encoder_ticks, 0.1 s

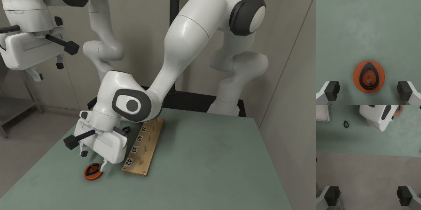R joints 2 -7 15 114 2 72 97, 558 -199 1153, 0 0 -100, 99 15 0, 80. L joints 17 34 17 106 -67 17 -107, 639 -53 906, 54 -17 -83, -30 -95 0, 80. Camera 904 252 1327, -80 -27 -54, -31 95 -1
2073,1965,2217,3351,2072,2871,3157,80,2241,2430,2245,3257,1284,2244,827,80

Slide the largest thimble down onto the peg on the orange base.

2073,1965,2217,3351,2072,2871,3158,80,2245,2359,2232,3314,1249,2224,873,80
